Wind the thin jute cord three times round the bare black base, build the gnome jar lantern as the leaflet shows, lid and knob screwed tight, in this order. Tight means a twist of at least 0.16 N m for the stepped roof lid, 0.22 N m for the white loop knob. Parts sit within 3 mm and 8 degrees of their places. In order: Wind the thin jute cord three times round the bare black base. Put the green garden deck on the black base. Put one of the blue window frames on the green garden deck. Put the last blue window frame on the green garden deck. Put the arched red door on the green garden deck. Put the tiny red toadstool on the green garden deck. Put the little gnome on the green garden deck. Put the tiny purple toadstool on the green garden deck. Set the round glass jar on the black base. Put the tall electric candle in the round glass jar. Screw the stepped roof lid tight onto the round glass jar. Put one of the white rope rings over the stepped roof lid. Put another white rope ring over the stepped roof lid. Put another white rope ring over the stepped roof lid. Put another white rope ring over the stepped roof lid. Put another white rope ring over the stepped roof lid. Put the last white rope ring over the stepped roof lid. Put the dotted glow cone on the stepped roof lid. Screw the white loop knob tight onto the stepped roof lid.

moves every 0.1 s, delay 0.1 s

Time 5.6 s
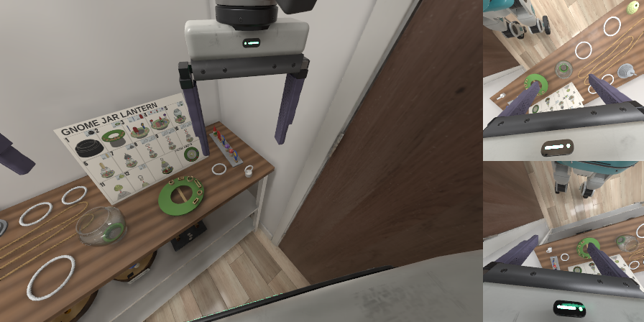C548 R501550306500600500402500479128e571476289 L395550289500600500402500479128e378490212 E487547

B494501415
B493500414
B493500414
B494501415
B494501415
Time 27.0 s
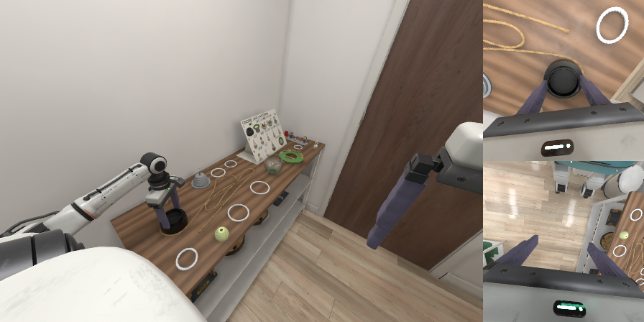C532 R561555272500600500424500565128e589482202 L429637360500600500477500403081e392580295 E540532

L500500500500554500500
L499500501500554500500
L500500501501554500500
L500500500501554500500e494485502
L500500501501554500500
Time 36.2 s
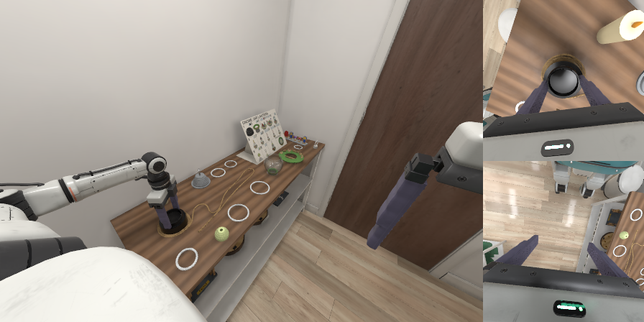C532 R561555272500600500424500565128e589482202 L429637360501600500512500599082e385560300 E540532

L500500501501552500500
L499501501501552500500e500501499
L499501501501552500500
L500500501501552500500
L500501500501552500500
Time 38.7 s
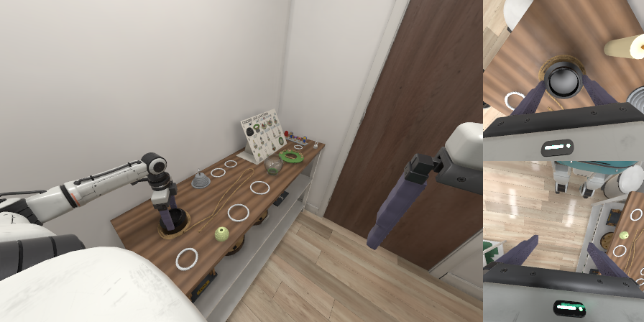C532 R561555272500600500424500565128e589482202 L429637360500600501468499595096e386565298 E540532

L500500500500448500500
L500500500500448500500
L500500500500449500500e504510498
L500500500500449500500
L500500500500448500500
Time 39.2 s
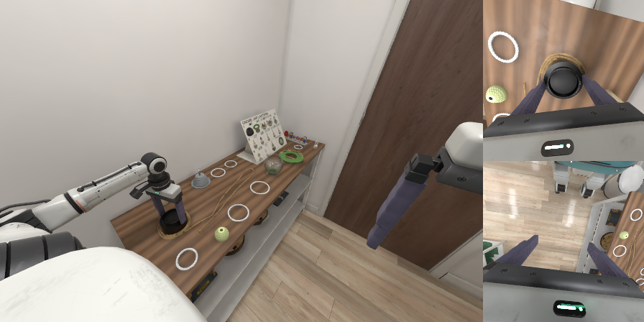C532 R561555272500600500424500565128e589482202 L429638360500600500404500526096e388572297 E540532

L500501500500448499500
L500500500500449499500
L500500500500449500500e507513498
L500500500500448500500
L500500500500448500500e503505500
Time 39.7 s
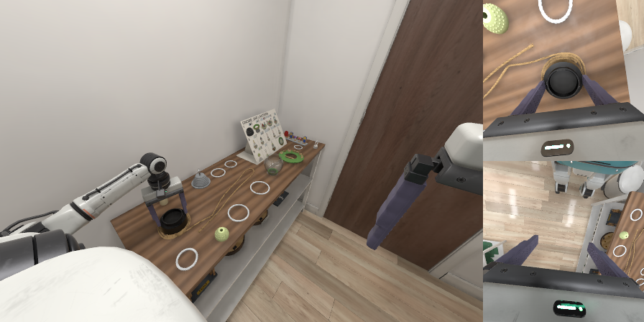C532 R561555272500600500424500565128e589482202 L429638360500600501424500435096e392580295 E540532

L500500500500449500500e500500501
L500500500500449500500e499498501
L500500500500448499500
L500500500500448499500e508512498
L500500500500452500500
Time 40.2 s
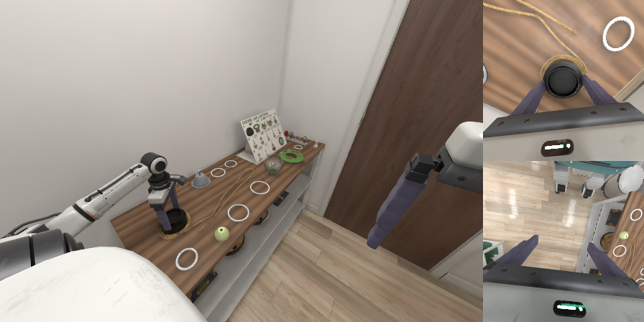C532 R561555272500600500424500565128e589482202 L429637360500600500512500401096e394583295 E540532

L500500500500471500500
L500500500500490500500
L500500500
L500500500500500500460
L500500500500501500460
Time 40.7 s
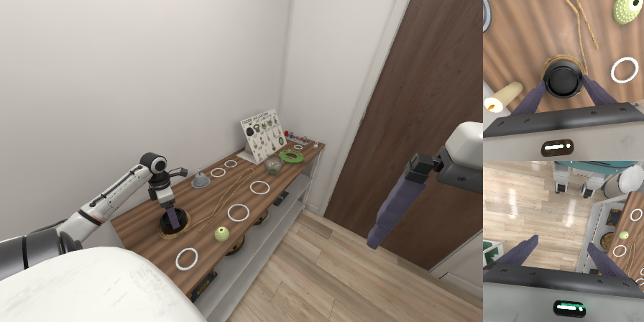C532 R561555272500600500424500565128e589482202 L429637360500600500556500417096e396587294 E540532

L500500500500501500460
hold
hold
L500500500500500500460
L500500500500500500490
L500500500500500500490
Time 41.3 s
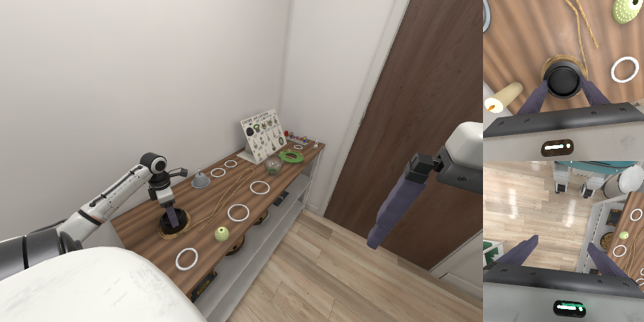C532 R561555272500600500424500565128e589482202 L429637360500600500555500417081e396587294 E540532

L500500500500500500490
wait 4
L500500500500521500500
L500500500500543500500
L500500500500551500500
L500500500500552500500e488481503
L500500500500552501500
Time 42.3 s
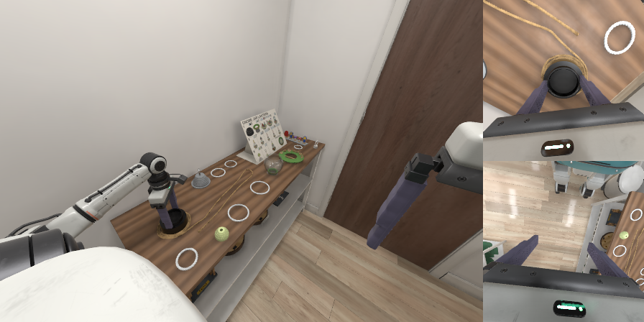C532 R561555272500600500424500565128e589482202 L429637360501600501498501400081e393582295 E540532

L499500500500552501500
L498500500500552501500
L498500500501551501500
L499500500501551501500e494484503
L499500501501552501500
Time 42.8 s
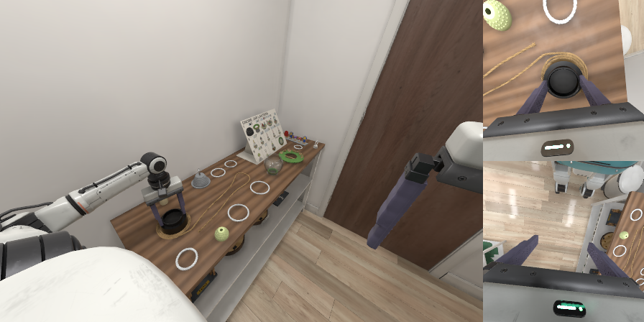C532 R561555272500600500424500565128e589482202 L429637360501600500416500446081e389574297 E540532

L498500501501552501500
L498500501501552500500
L499500501501552500500
L500500502501551500500
L500500502501551500500e497489503
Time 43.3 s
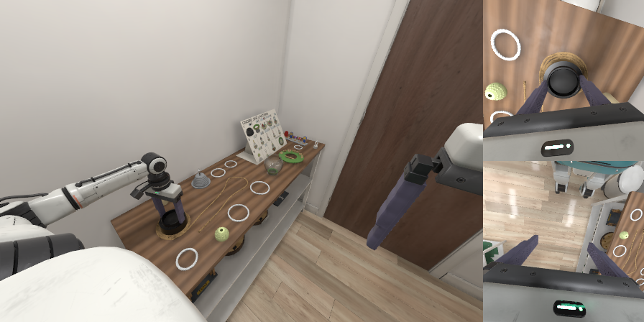C532 R561555272500600500424500565128e589482203 L429638360500600499408500540081e387567298 E540532

L500500501501552500500
L500500501501552500500
L499500501501552500500
L499500500500552500500
L500500501501552500500e498492501
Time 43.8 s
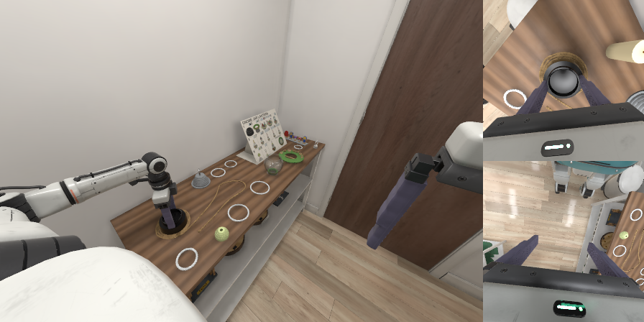C532 R561555272500600500424500565128e589482202 L429637360500600500482500598081e386562300 E540532

L501500501501551499500
L500500501500551499500
L500500501501552500500
L501500501501552500500
L500500501500552500500
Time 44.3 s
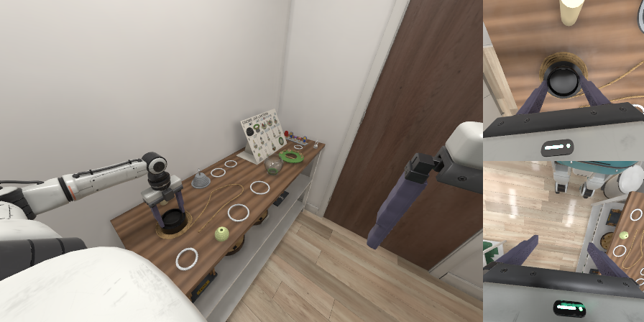C532 R561555272500600500424500565128e589482202 L429637360500600500571500570081e385559300 E540532

L499500501500552500500e500502499
L499500500500551500500
L500500500500548500500
L500500500500530500500
L500500499500511500500
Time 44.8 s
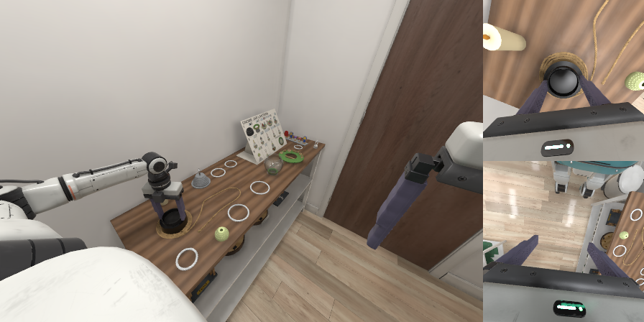C532 R561555272500600500424500565128e589482202 L429637360500600500599500487081e385559300 E540532

hold
hold
L500500500500499500515
hold
hold
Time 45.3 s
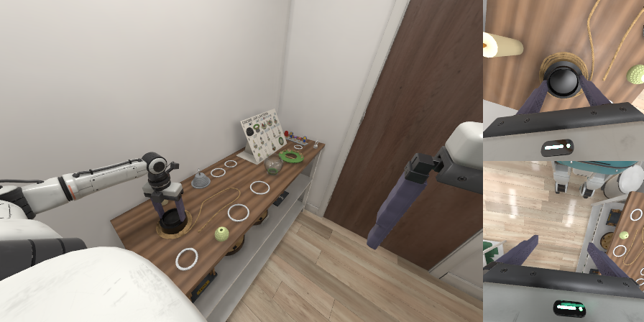C532 R561555272500600500424500565128e589482202 L429637360500600500599500483081e385558300 E540532

hold
hold
hold
L500499500
L500492500
L500485500500499500496
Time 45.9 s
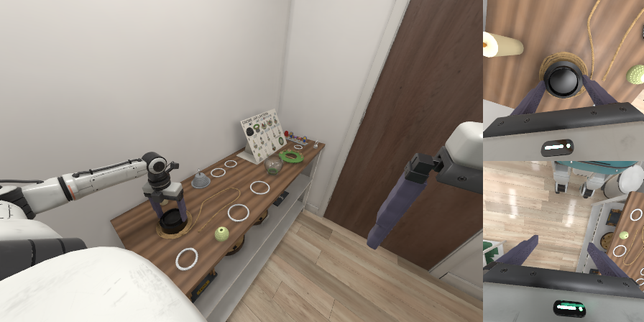C532 R561555272500600500424500565128e589482202 L429637360500600500599500483096e385559300 E540532

L502480500500491500500
L504478500499480499488
L507483500499466499500
L509489501500455500491e502496505
L509492501500450501500
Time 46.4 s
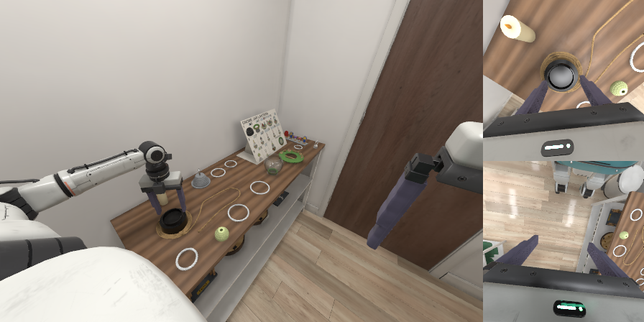C532 R561555272500600500424500565128e589482202 L431627360501600500598499522075e385559300 E540532

L509493501499449500492
L510492501499450500500
L510492500500450500492
L510492500500449500500e502496505
L509492501500449500491e503494507
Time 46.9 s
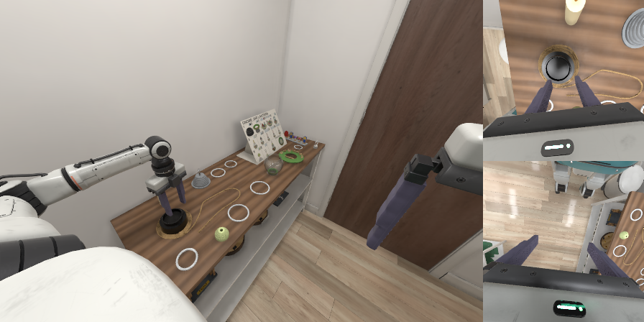C532 R561555272500600500424500565128e589482202 L437623361500600500538500592059e387558304 E540532

L509492501499450500500e503493507
L510492501499450500496e503494507
L510492501500449500500e503493507
L510493500500449500495
L509492501500449500500
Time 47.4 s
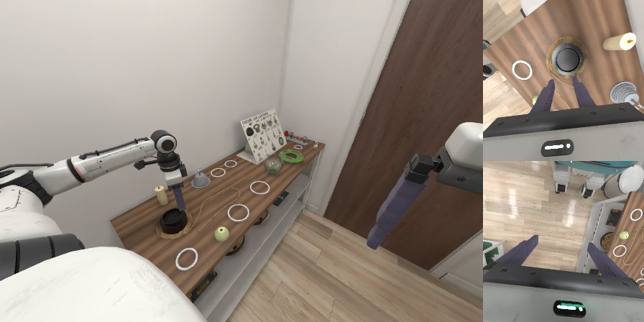C532 R561555272500600500424500565128e589482202 L442618361500600500446500584041e389554308 E540532

L509492501500449500496
L510492501500450499500
L510492500500450499495
L510492501500449500500
L510492501499450500496
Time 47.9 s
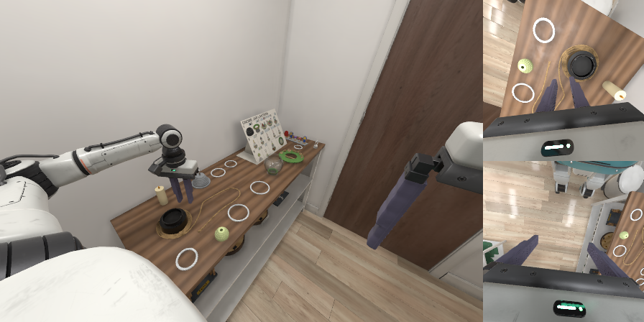C532 R561555272500600500424500565128e589482202 L447614361500600500400500505032e391551311 E540532

L509492501499451499500
L508493500500453499500
L507494501500462500500
L506496500500474500500
L503498500500486500500
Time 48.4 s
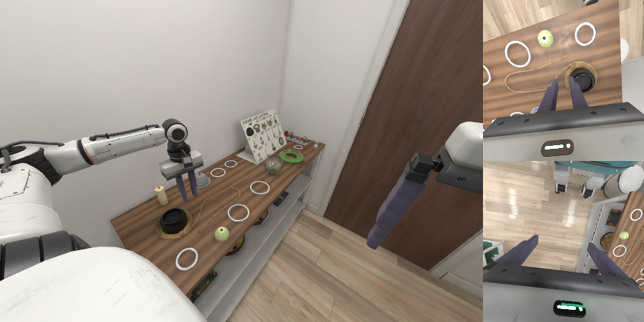C532 R561555272500600500424500565128e589482202 L452610362500600500428500430028e393545315 E540532

L501500500500496500497
L500500501500500500497
L500500500500500500497
L500500500500500500497
hold
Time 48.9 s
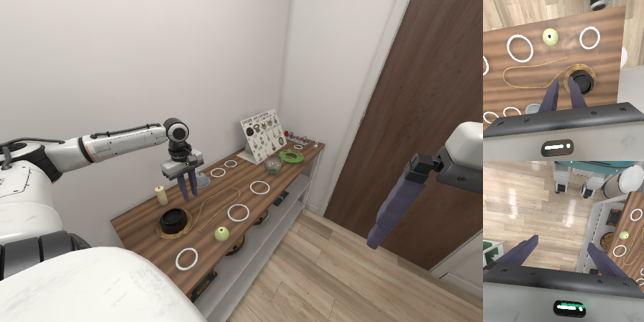C532 R561555272500600500424500565128e589482202 L452610362500600500434500425025e393544315 E540532

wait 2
B502500500
B506500500
L500500500 B512500500
B518500500
B524500500
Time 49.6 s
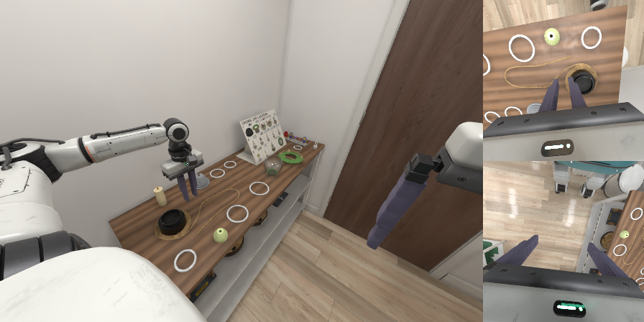C532 R561555272500600500424500565128e589482203 L452610362500600500434500425025e394544315 E540532

B529500500
B535500500
B540500500
B545500500
B550500500
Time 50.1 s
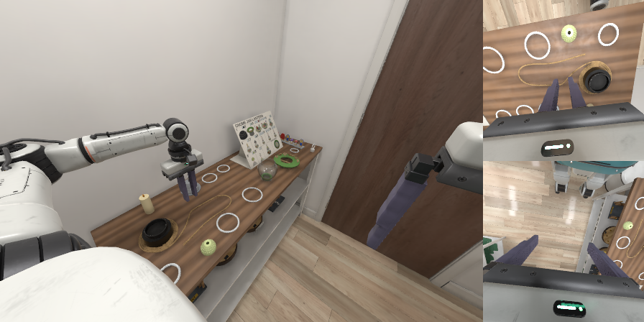C532 R561555272500600500424500565128e589482203 L452610362500600500434500425025e393544315 E540532

B554500500
B558500500
B562500501
B565500501
B567500500
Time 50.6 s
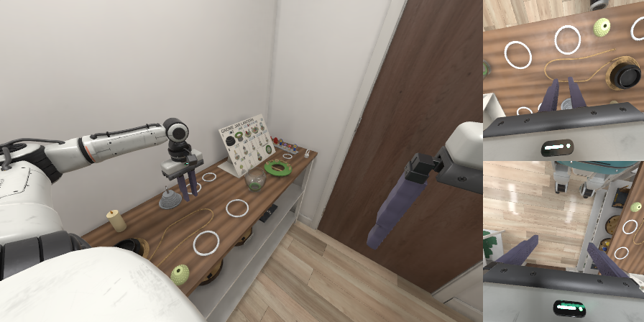C532 R561555272500600500424500565128e589482203 L452610362500600500434500425025e393544315 E540532

B569500500
B571500500
B572500500
B572500500
B573500500
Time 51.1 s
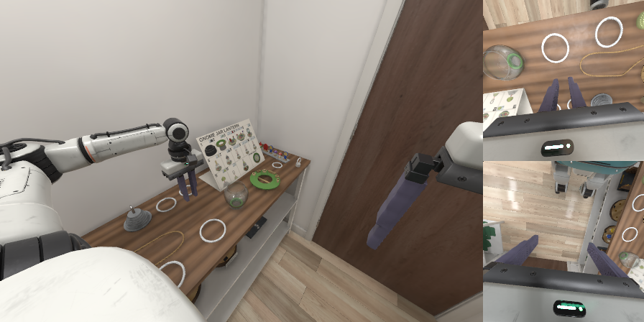C532 R561555272500600500424500565128e589482202 L452610362500600500434500425025e393544315 E540532

B572500500
B571500500
B570500501
B568500501
B566500500
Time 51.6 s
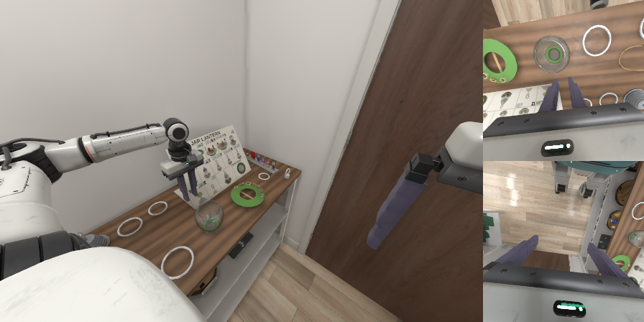C532 R561555272500600500424500565128e589482202 L452610362500600500434500425025e393544315 E540532

B563500500
B559500500
B555500500
B551500500
B547500500
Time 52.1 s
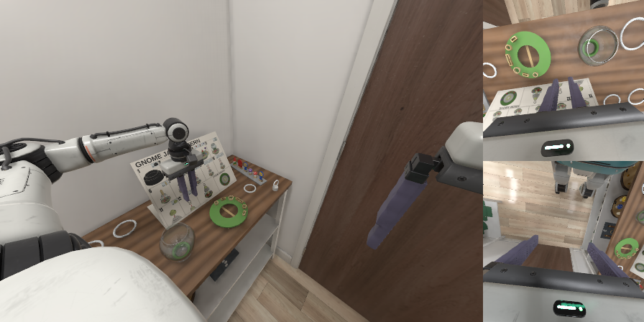C532 R561555272500600500424500565128e589482202 L452610362500600500434500425025e393544315 E540532

B542500500
B537500500
B532500500
B526500500
B520500500
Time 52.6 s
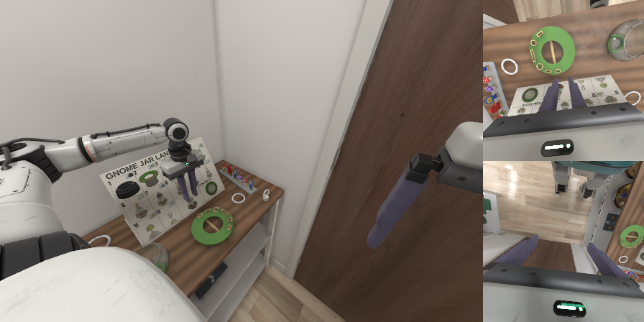C532 R561555272500600500424500565128e589482202 L452610362500600500434500425025e393544315 E540532

B514500500
B508500500
hold
hold
L510509500
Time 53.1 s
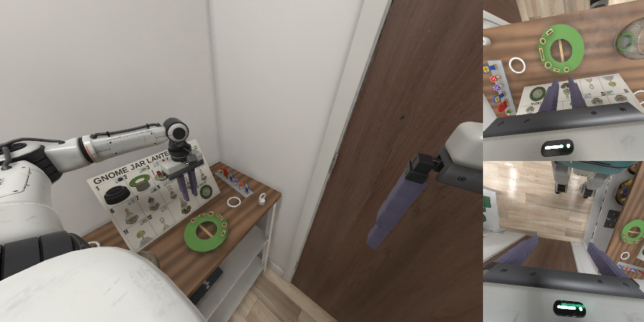C532 R561555272500600500424500565128e589482202 L452610362500600500434500425025e393544315 E540532

L523520501
L534528502
L540533502e544459529
L542537502e549477529
L540537502e549490526
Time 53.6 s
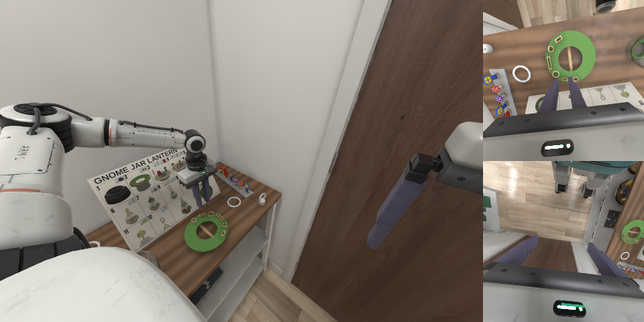C532 R561555272500600500424500565128e589481202 L465621362499600500434499425025e407526325 E540532

L528532500e538496518
L514525500e525498510
L505514500e511500504
Le503500501
L500501500
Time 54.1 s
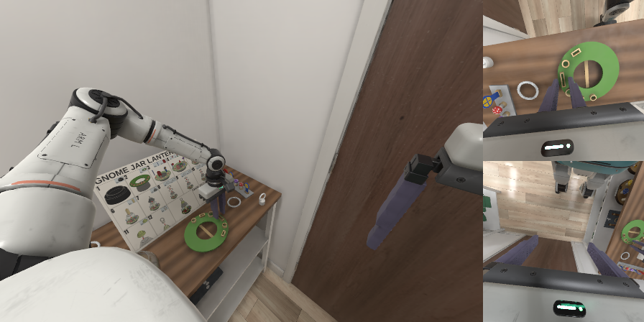C532 R561555272500600500424500565128e589482202 L477636363499600500434499425025e426523334 E540532

hold
hold
L500505500
L500510501e509500503
L500512501e511499503
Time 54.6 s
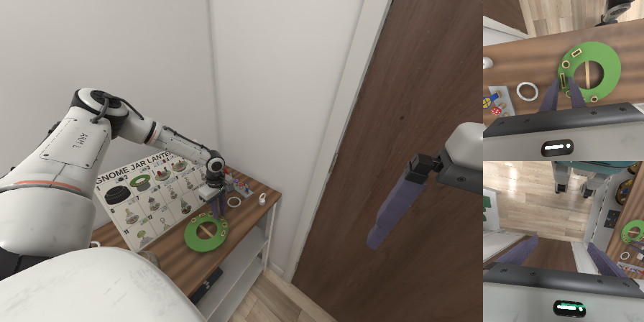C532 R561555272500600500424500565128e589482202 L477638363500600500434500425025e426523334 E540532

L500510501e508499502
L500506500
hold
hold
L500500500500499500475
